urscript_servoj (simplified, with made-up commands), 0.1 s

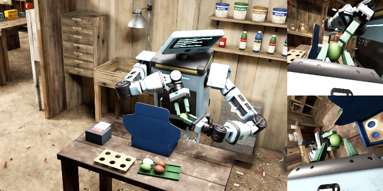R joints 98 2 -75 123 -132 96 130, 354 125 260, 53 44 -72, -13 -80 -59, 55. L joints 42 53 -35 110 -25 62 -86, 373 140 241, -17 -97 17, -98 18 1, 41. Torso joints 480. Base. Camera 1866 527 1032, -84 -36 -40, -41 91 4
right: servoj([1.7054, 0.0402, -1.3046, 2.1545, -2.3093, 1.6714, 2.2609])
right: rq_move(128)
left: servoj([0.7312, 0.9231, -0.6037, 1.9252, -0.4444, 1.0850, -1.4944])
left: rq_move(160)
set_torso([0.480])
set_base([0.000, 0.000, 0.0000])

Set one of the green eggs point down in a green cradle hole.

right: servoj([1.6940, 0.0416, -1.3442, 2.1146, -2.3428, 1.6201, 2.2474])
left: servoj([0.7314, 0.9234, -0.6032, 1.9262, -0.4440, 1.0846, -1.4944])
left: rq_move(166)
set_base([0.000, 0.000, -0.0002])
